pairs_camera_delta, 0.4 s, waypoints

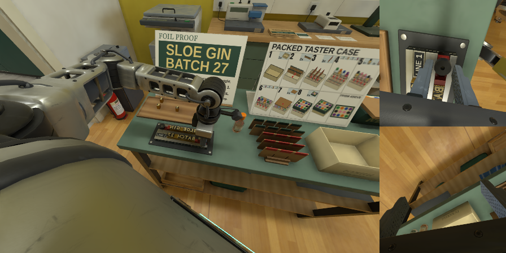R 418 155 129, 0 62 79, -85 -41 32, 110. L 54 46 476, 0 62 79, -27 76 -59, 30. Base. Head 31 52. Camera 453, 0 -62 -79

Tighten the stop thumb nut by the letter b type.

R: position x=+0 y=-1 z=+1 | L: position x=+0 y=+1 z=+2 rotation rx=+0.0 ry=-26.8 rz=-34.3 | base forward=+0 left=+0 turn_left=+0.0 | head pan=-0.1 tilt=+0.0
